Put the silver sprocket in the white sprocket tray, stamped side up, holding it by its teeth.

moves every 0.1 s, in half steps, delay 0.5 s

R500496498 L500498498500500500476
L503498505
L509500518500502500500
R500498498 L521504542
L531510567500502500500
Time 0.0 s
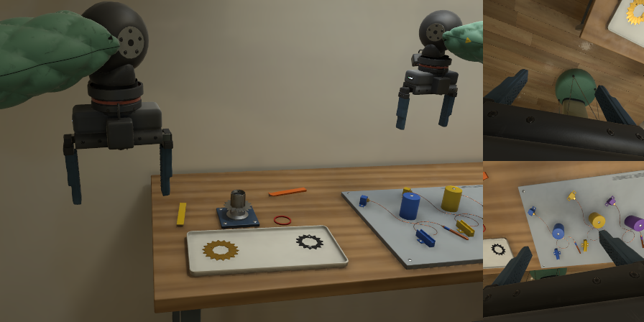C522 R610577508500600500595500531110e704542425 L461574396500600500595500530110e381540301

L540512584500504500500
L545514598e535484610
L545516600502504500500e540482607
L545514600502504500500
L545514600502504500500
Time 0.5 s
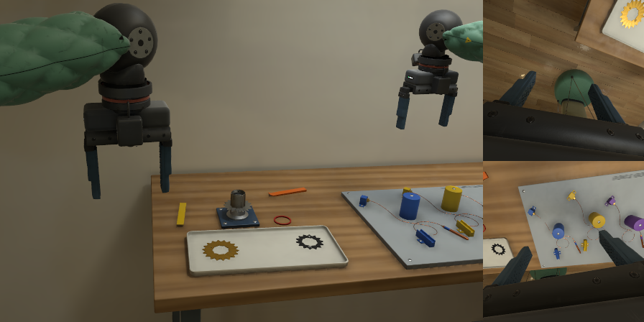C522 R610577508500600500595500531110e704542425 L464575403500600500596500530086e382539306

L545518598502504500500
L545518600502504500500e553504601
L545520602502504498500e559502600
L543518597502504498500e560506594
L543520597502504500500e564512595
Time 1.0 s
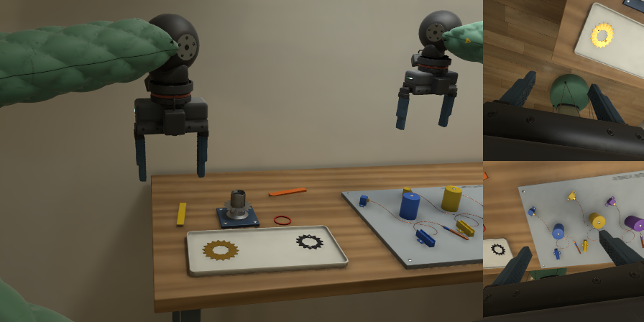C522 R610577508500600500595500531110e704542425 L475579429500600499596500526086e391534332

L543522599502504500500e570516596
L541524597502504500500e571520590
L539526597e574522587
L540526595502502500500e576524583
L538524584502504498500e572526574
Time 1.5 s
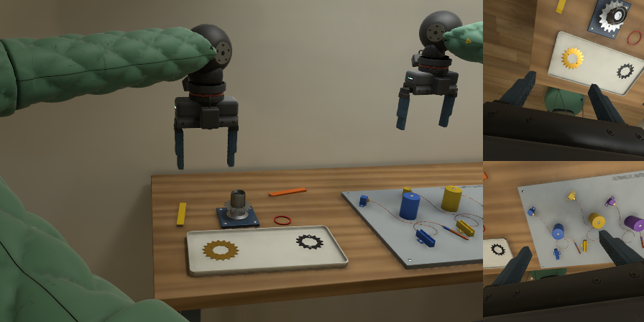C522 R610577508500600500595500531110e705542425 L488585456500600499597500523086e405533356

L532524571
L519516550
L511510530
L506502513
L501498504502500500500
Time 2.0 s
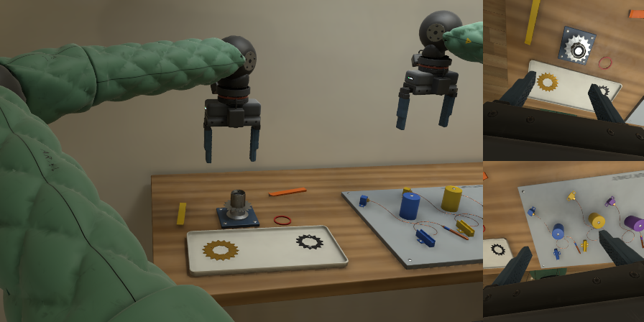C522 R610577508500600500595500531110e705541425 L499593482500600499598500520086e422536378

hold
L498496498
hold
hold
hold
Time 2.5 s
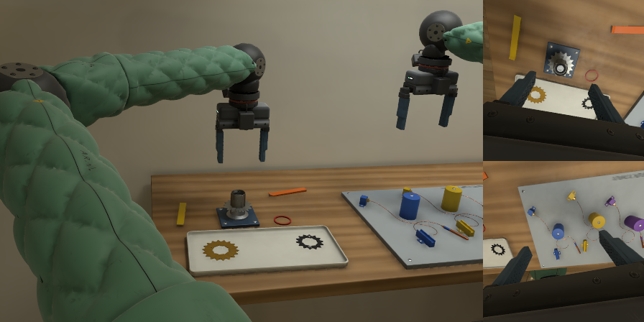C522 R610577508500600500595500531110e705541425 L504597493500600499598500519086e432540387

L497494493
hold
L497494495
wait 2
L499510496500500500497
L497526491
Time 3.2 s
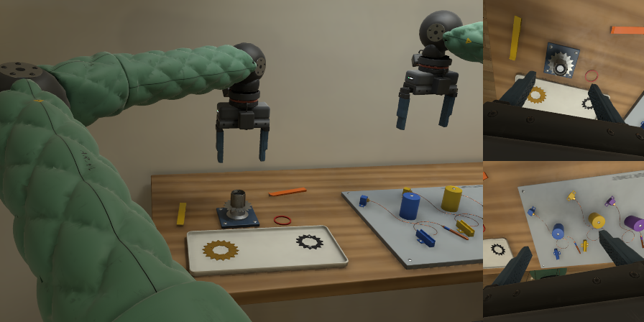C522 R610577508500600500595500531110e705541425 L504597492500600500598500519086e432540387

L496552489
L494572489e500540510
L496584489e502546513
L497576493e506542513
L499566494e506546513
L501550496e510538514
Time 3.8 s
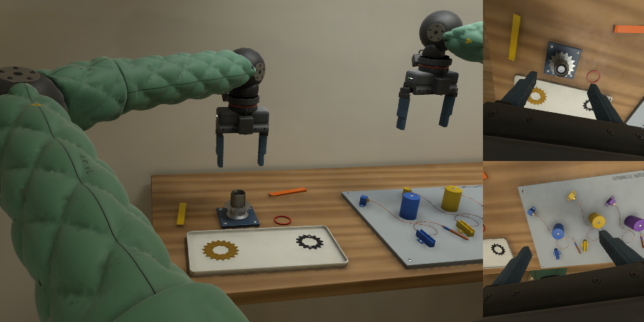C522 R610577508500600500595500531110e705541425 L503600492500600500598500519083e431541387

L501532496
L501520496
L498508498
hold
hold
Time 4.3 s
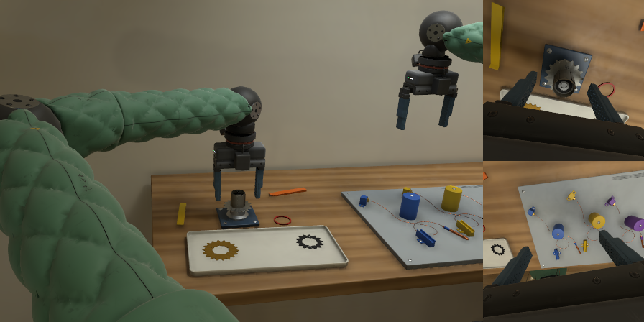C522 R610577508500600500595500531110e705541425 L503621490500600500598500519083e429550387

L498496498502498500473
hold
L500496498500500500500
hold
hold
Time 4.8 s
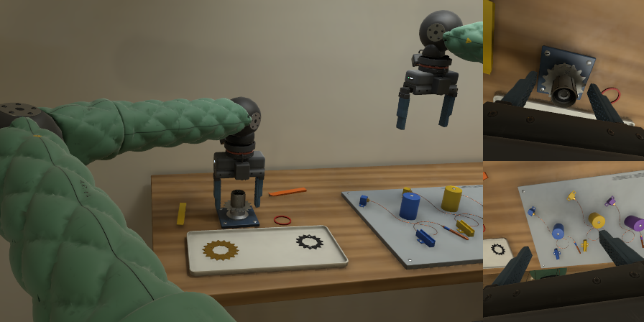C522 R610577508500600500595500531110e705541425 L503625490500600500598500519083e429553388

hold
L498488498
L498478498
L498466498
L498458498
L498454498
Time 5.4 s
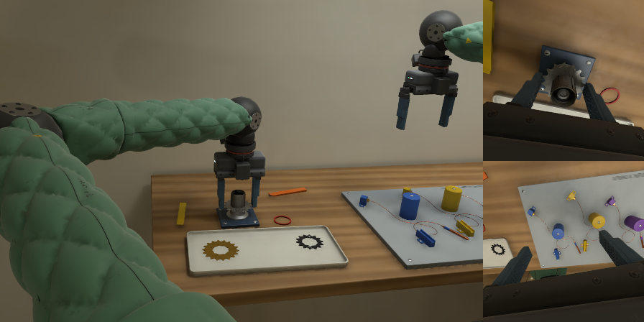C522 R610577508500600500595500531110e705541425 L503625490500600500598500519067e429553388

L499458494e511486506
L508464479
L518474459
L530486434
L538494415e486494487
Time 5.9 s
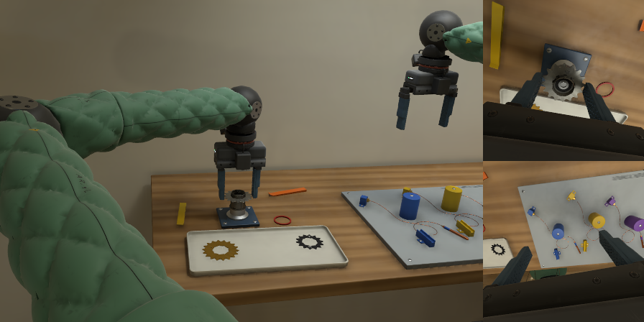C522 R610577508500600500595500531110e705541425 L503618490500600500598500519067e429551387

L546504405
L547514401
L544530402
L540542416e494518499
L528550436
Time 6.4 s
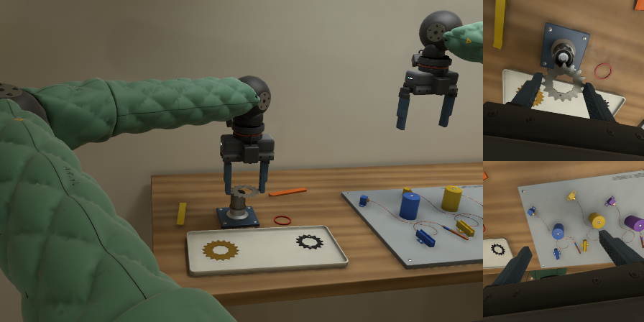C522 R610577508500600500595500531110e705541425 L508612480500600500598500519067e426546384

L518552459
L508540479
L504526491
L501510496
hold
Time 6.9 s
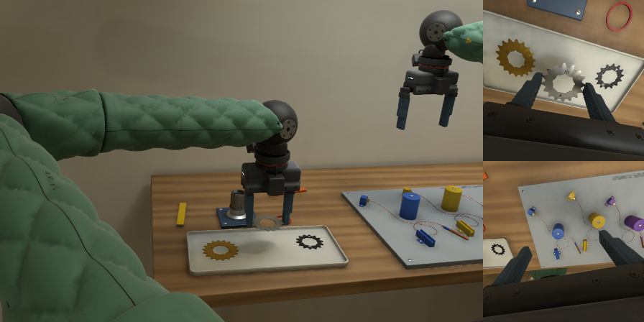C522 R610577508500600500595500531110e705541425 L519619456500600500598500519067e421546379

L499498496
hold
hold
hold
L500498500
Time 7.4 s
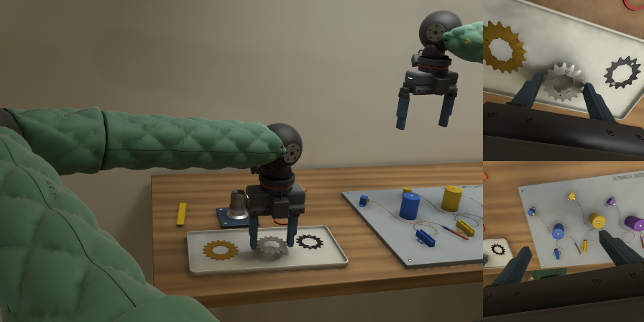C522 R610577508500600500595500531110e705541425 L521628453500600500598500519067e420550379

hold
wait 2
L498502498
L498510498
L498514498
L500514498
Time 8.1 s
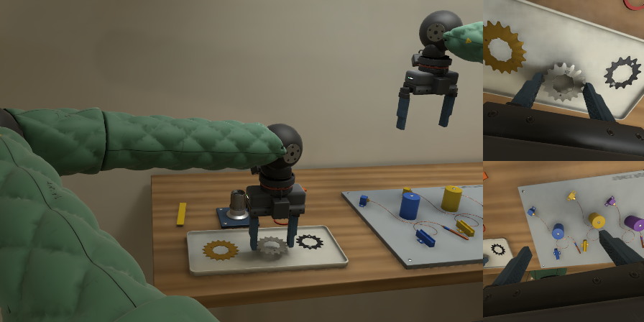C522 R610577508500600500595500531110e705541425 L521628453500600500598500519067e420550379

L500508498
L498504498500500500514
L498500498
hold
hold
hold
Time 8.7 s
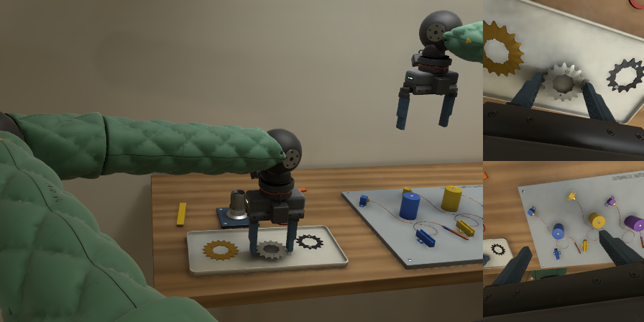C522 R610577508500600500595500531110e705541425 L521631453500600500598500519067e420552380

hold
L498484498
L498464498500500500529e506486503
L500436498e508470501
L501414496e505464497
L498404498e503464494
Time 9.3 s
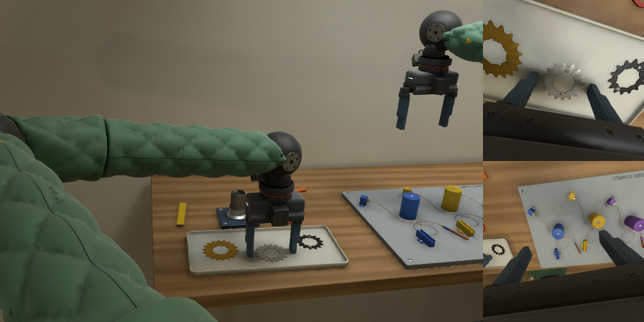C522 R610577508500600500595500531110e705541425 L521632453500600500598500519081e420553380

L498406498e507466497
L498430498500500500500e510476502
L500454498
L500476498
L498492498
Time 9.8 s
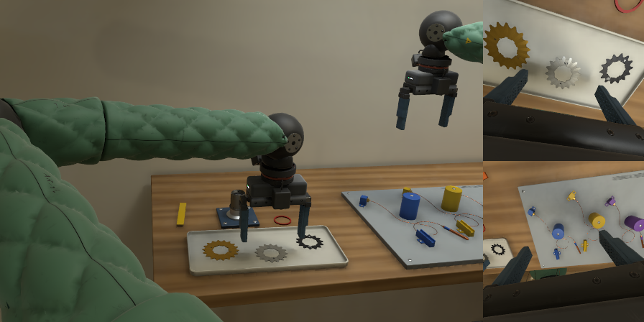C522 R610578508500600500595500531110e705541425 L521620453500600500598500519110e420546378

hold
hold
hold
hold
hold
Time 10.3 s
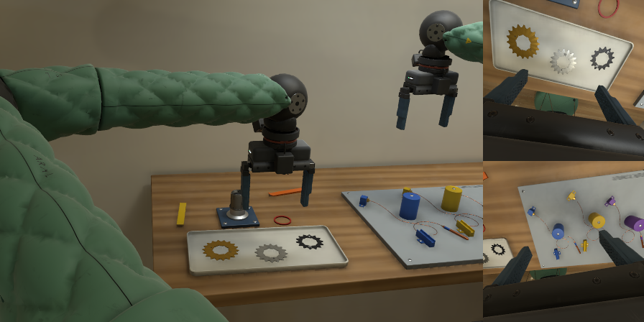C522 R610577508500600500595500531110e704541425 L521604453500600500598500519110e420539377

hold
hold
hold
hold
hold
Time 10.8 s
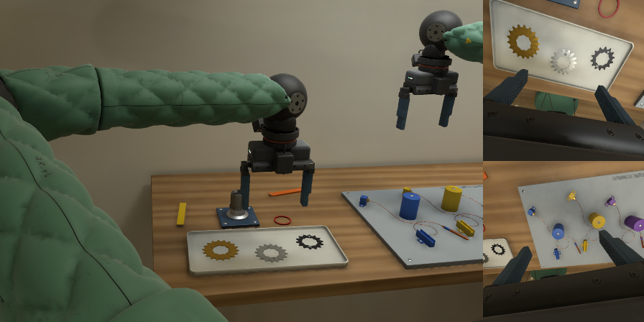C522 R610577508500600500595500531110e705541425 L521604453500600500598500519110e420539376

hold
hold
hold
hold
hold
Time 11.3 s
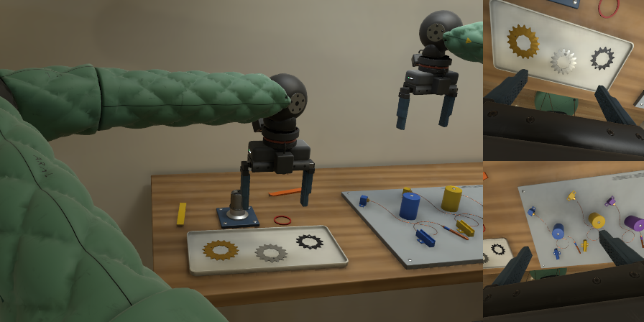C522 R610577508500600500595500531110e705541425 L521604453500600500598500519110e420539376

done
